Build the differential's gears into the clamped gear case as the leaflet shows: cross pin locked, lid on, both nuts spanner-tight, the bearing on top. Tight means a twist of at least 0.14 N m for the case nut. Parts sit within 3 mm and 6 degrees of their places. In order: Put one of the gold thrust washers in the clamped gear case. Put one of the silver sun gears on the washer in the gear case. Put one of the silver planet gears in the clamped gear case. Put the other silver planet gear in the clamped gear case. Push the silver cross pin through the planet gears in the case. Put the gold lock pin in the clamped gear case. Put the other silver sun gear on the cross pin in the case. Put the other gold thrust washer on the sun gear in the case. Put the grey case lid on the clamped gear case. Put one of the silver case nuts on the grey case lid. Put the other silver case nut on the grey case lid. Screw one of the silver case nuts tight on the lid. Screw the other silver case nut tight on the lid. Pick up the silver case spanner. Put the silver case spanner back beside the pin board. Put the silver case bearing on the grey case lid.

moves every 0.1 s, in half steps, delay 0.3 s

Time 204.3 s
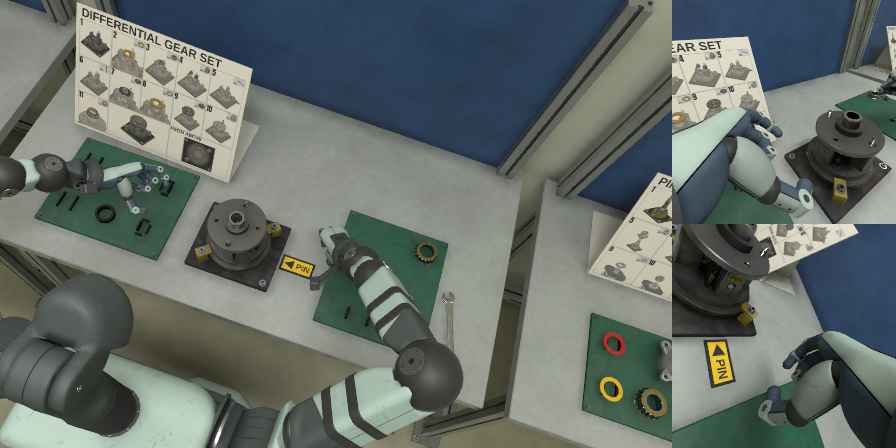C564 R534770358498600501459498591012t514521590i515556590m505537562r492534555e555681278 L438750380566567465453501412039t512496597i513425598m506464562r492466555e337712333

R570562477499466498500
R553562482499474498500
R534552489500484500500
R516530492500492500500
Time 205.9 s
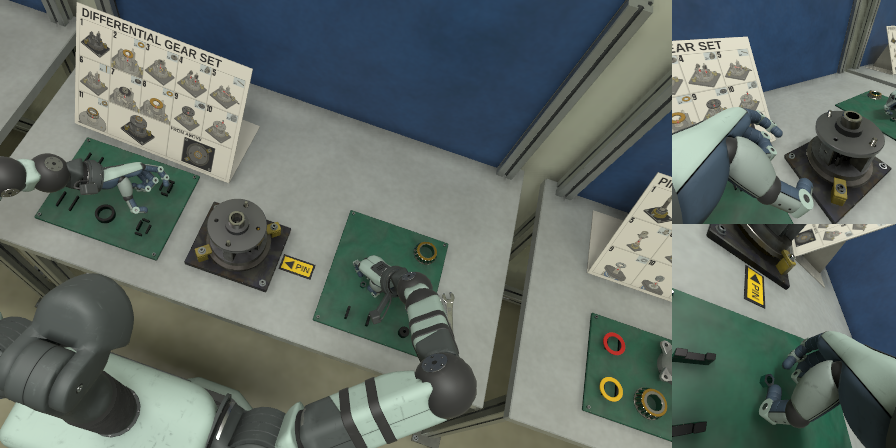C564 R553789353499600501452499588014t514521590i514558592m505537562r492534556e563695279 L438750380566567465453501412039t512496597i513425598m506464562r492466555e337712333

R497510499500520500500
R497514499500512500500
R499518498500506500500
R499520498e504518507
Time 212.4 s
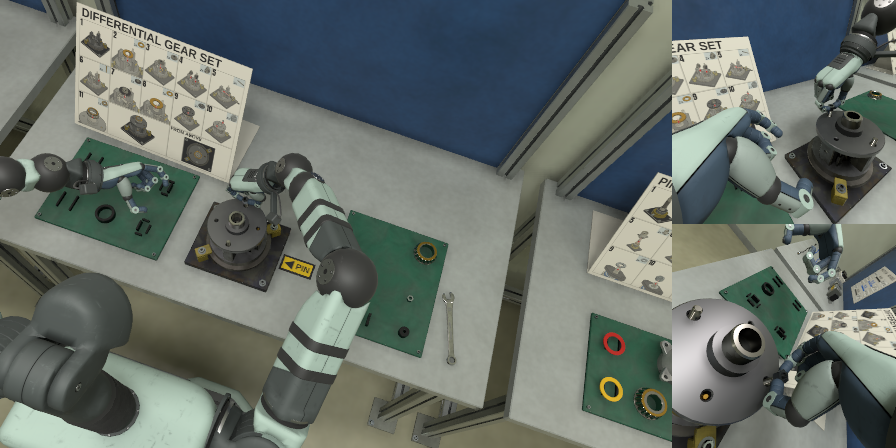C564 R482762387499600500407499536003t515527590i515549591m505538554r492536548e527687316 L438750380566566465453501412039t512496597i513425598m506464562r492466555e337712333

R501508496502502499500
R501506496502504499500
R501504497500508500500
R501500497500514500500
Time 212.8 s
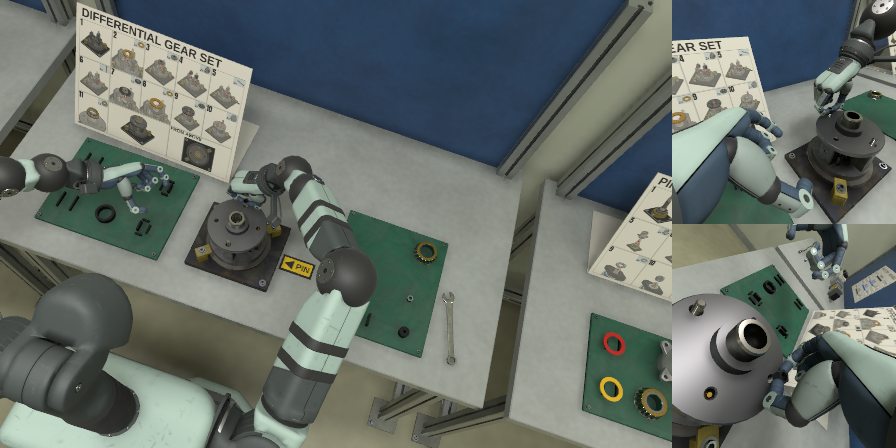C564 R482764386499600501407499537004t515527590i515548591m505538554r492536548e527688316 L438750380566566465453500412039t512496597i513425598m506464562r492466555e337712333

R501500497500524500500
R501500497500532500500
R501500497500536500500
R501498497500536500500
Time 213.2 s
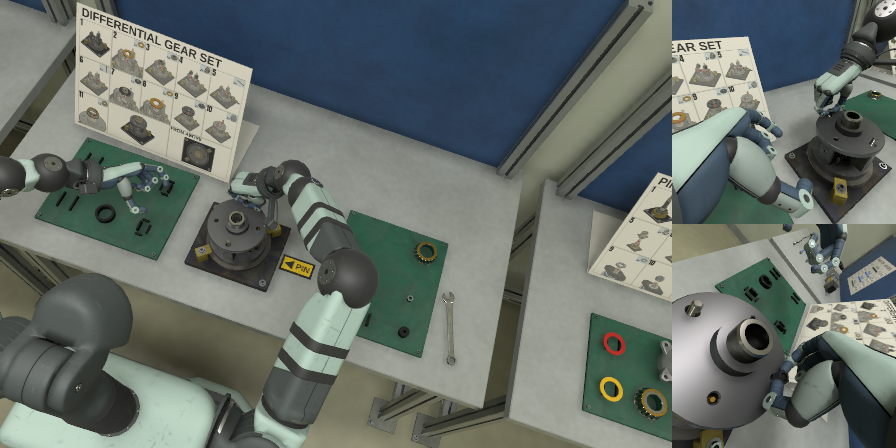C564 R482765386499600501412499547004t515526590i515548591m505538554r492536548e527686315 L438750380566566465453501412039t512496597i513425598m506464562r492466555e337713333

R503500497500536500500
R503500497500534500500e503494495
R501500497500528500500
R501500497500522500500
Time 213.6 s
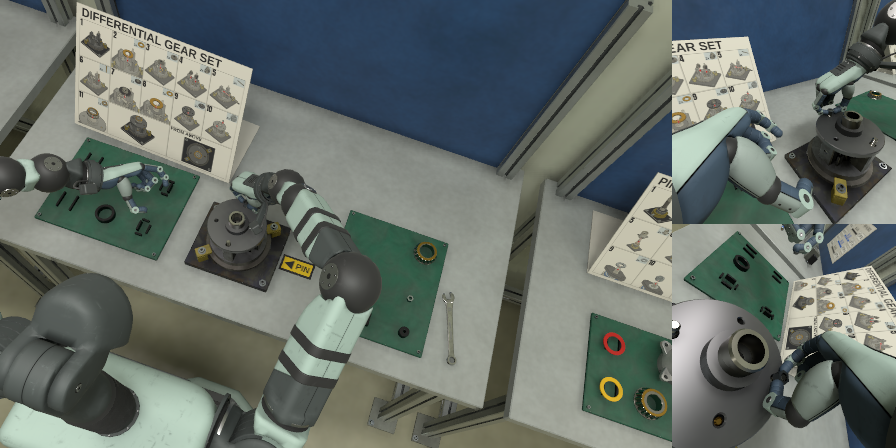C564 R482765387499600501427499568004t515526590i515548591m505538554r492536548e527683313 L438750380566566465453501412039t512496597i513425598m506464562r492466555e337712333

hold
R501498497500504500500
hold
hold
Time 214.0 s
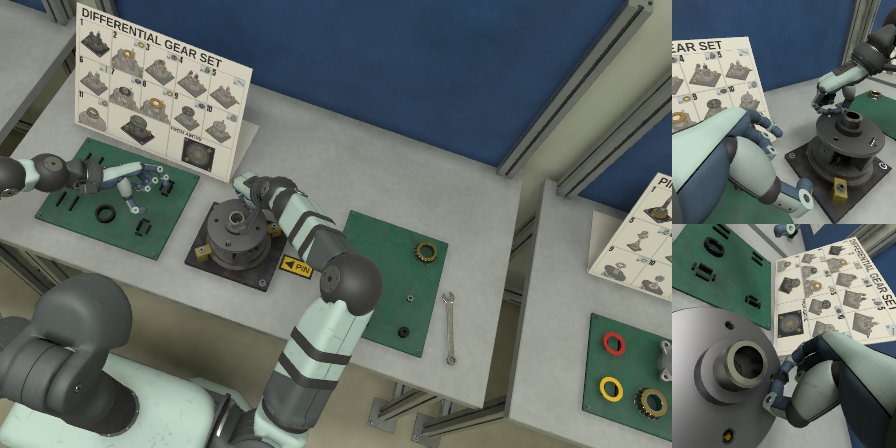C564 R482765387499600501439499579004t514526590i515548591m505538554r492536548e527682312 L438750380566566465453501412039t512496597i513425598m506464562r492466555e337712333

Rt500502500i501498499
Rt500499500i500499500
R501500497i500501500
hold
Rt500499500i500502500
Rt500498500
Rt500494500i499505500
Ri499508500m500499504r500499503
Rt500497500m500499506r500499504
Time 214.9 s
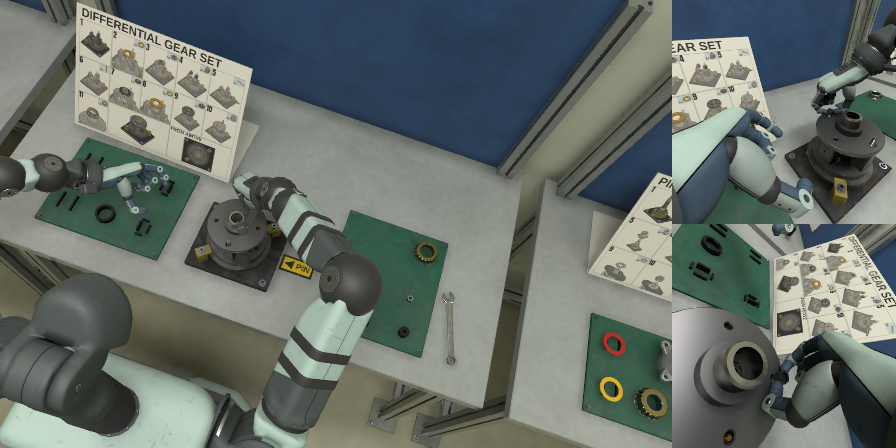C564 R482765387499600501439499579007t514524590i515550591m505538554r492536548e527682312 L438750380566566465453501412039t512496597i513425598m506464562r492466555e337712333

Rm500499506r500499505
R501492497t500501500m500500504r500499504
R501482497m500500503
R501472497r500500502
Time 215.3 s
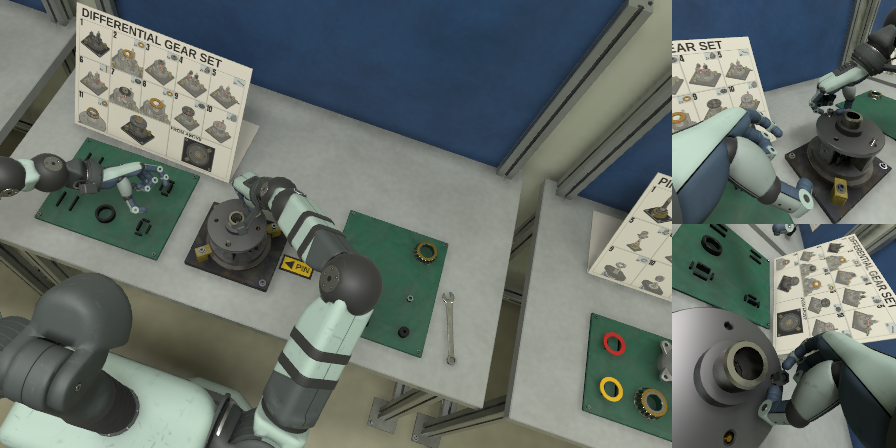C564 R482765387499600501439499579015t514520590i514558591m505536560r492534553e527682312 L438750380566566465453501412039t512496597i513425598m506464562r492466555e337712333

R501464496r500500501
R501460496
R501458497
R501468497
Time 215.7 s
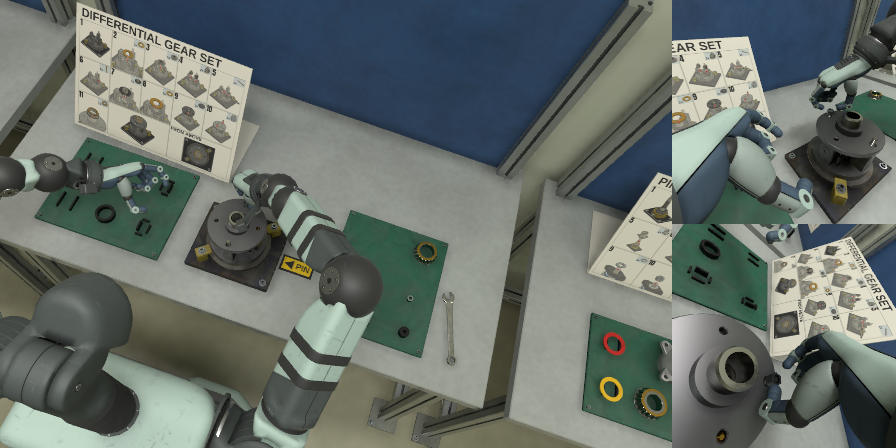C564 R482759386499600501439499579014t514520590i514558591m505536562r492534555e527680310 L438750380566566465453500412039t512496597i513425598m506464562r492466555e337712333

hold
R501496497
hold
hold
